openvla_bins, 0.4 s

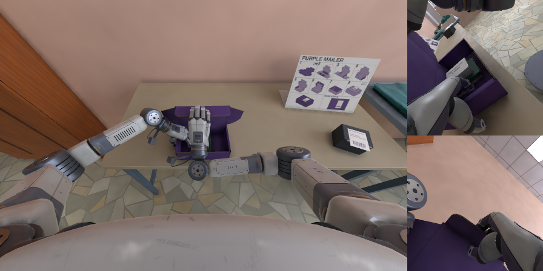R -33 -90 551, -1 -72 69, 1 -69 -72, 22, tips 15 29 124, 21 65 126, 5 66 126, -13 66 122, -28 67 109. L -116 49 708, -3 58 82, -100 -2 -3, 60, tips 15 -10 125, 21 -84 126, 3 -85 125, -12 -84 122, -27 -86 109. Base. Head 0 54. Camera 1401, 0 -58 -81

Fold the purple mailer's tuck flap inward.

128 133 132 82 129 127 50 128 128 128 128 128 128 127 127 127 128 128 128 128 129 128 128 128 128 128 128 128 159 128 128 128 128 129 127 129 128 128 128 128 128 128 128 128 128 128 128 128 128
